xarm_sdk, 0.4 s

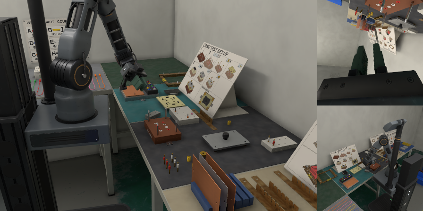R 319 81 174, 29 -84 -46, 76 49 -41, 16. Base. Camera 205 -999 557, 16 90 -40, 98 -17 -1
arm.set_servo_cartesian([318.8, 80.8, 174.1, -138.0, 51.7, 158.0])
arm.set_gripper_position(143)
base.move(0.0, 0.0, 0.0)

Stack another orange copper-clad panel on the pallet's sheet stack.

arm.set_servo_cartesian([327.7, 44.6, 173.2, -150.5, 53.8, 131.7])
